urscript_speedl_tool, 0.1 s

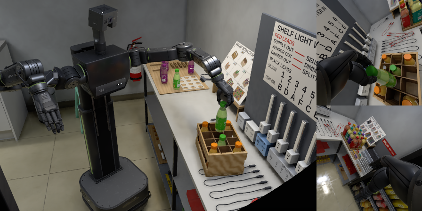R -373 554 791, 0 100 0, 64 0 -77, 81, tips 13 -10 103, 18 89 104, 3 90 105, -11 90 102, -24 88 86. L 311 683 1121, 0 100 0, -77 0 64, 23, tips 13 -20 104, 20 -56 105, 5 -56 105, -8 -36 47, -18 -35 42. Base. Camera 1806, 0 52 85, 100 1 0

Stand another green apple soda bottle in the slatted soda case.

speedl(in_tool([-0.005, 0.003, 0.003, 0.00, 0.00, 0.00]), a=5) # right
rq_move(0) # right
set_thumb([0.000, 0.000, 0.000]) # right
set_index([0.000, 0.000, 0.000]) # right
set_middle([0.000, 0.000, 0.000]) # right
set_ring([0.000, 0.000, 0.000]) # right
set_little([0.000, 0.000, 0.000]) # right
speedl(in_tool([0.000, 0.000, 0.038, 0.00, 0.00, 0.00]), a=5) # left
rq_move(228) # left
set_thumb([0.000, 0.000, 0.000]) # left
set_index([0.000, 0.000, 0.000]) # left
set_middle([0.000, 0.000, 0.000]) # left
set_ring([0.000, 0.000, 0.000]) # left
set_little([0.000, 0.000, 0.000]) # left
set_base([0.000, 0.000, 0.00])
